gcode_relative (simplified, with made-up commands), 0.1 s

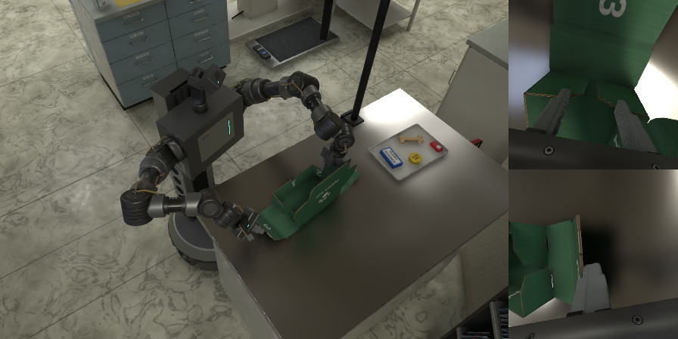R 572 -218 45, 33 49 -81, 4 -86 -51, 0. L 624 149 78, -3 -17 -99, 99 -15 -1, 58. Base. Camera 1059 -792 1423, -40 45 -80, 75 66 -1

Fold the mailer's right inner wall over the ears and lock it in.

T1 G91 G1 X1.8 Y11.8 Z1.9 A2.5 B-0.4 C0.8 S0.0
T2 G91 G1 X0.0 Y0.0 Z0.0 A0.0 B0.0 C0.0 S59.6
